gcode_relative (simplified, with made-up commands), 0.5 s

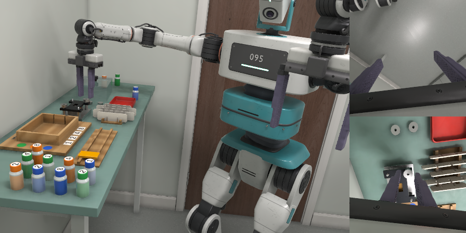R 419 -575 81, 0 0 -100, -41 91 0, 34. L 445 294 229, 0 0 -100, 0 100 0, 128. Base. Camera 1091 481 457, -71 -61 -34, -67 74 9

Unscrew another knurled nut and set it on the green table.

T1 G91 G1 X0.2 Y0.1 Z-17.8 A0.0 B0.0 C0.0 S0.1
